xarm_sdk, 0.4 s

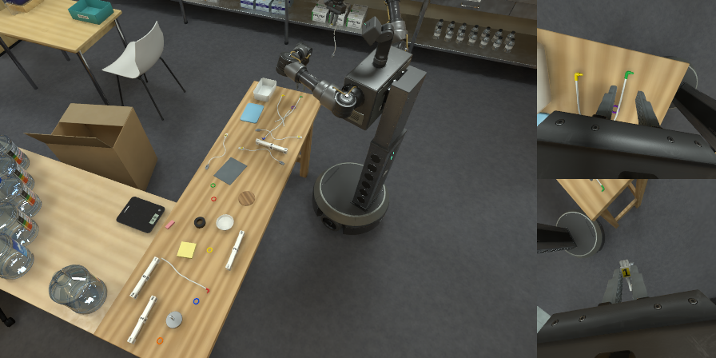R 531 -330 371, 2 17 -99, 99 -15 0, 16. L 518 -6 91, 2 -5 -100, -95 -30 0, 34. Base. Camera -491 1413 1563, 39 -42 -82, -76 -65 -4
right.set_servo_cartesian([531.4, -329.8, 371.3, -179.9, -9.7, 81.3])
right.set_gripper_position(124)
left.set_servo_cartesian([517.5, -6.5, 90.5, 180.0, -3.1, -72.5])
left.set_gripper_position(262)
base.move(0.0, 0.0, 0.0)

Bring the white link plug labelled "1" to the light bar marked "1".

right.set_servo_cartesian([531.5, -329.7, 371.3, -179.9, -9.7, 81.3])
right.set_gripper_position(4)
left.set_servo_cartesian([517.5, -5.9, 76.2, 179.9, -3.1, -72.5])
left.set_gripper_position(201)
base.move(0.1, 0.0, 0.0)
